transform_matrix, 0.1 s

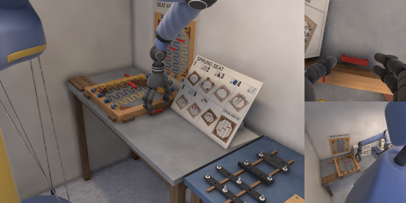R 517 -471 53, 0 0 -100, -97 24 0, 80, tips 0 -52 177, 15 50 179, -15 51 178. Base. Camera -541 -1128 696, 75 49 -45, 55 -84 0
matrix: -0.238 -0.971 0.004 0.517 -0.971 0.238 0.001 -0.471 -0.002 -0.003 -1.000 0.053; gripper: 0.080; thumb: 0.000 -0.052 0.177; index: 0.015 0.050 0.179; middle: -0.015 0.051 0.178
base: 0.000 0.000 0.000

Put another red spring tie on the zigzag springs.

matrix: -0.238 -0.971 0.004 0.518 -0.971 0.238 0.001 -0.471 -0.002 -0.004 -1.000 0.048; gripper: 0.081; thumb: 0.000 -0.053 0.177; index: 0.015 0.051 0.179
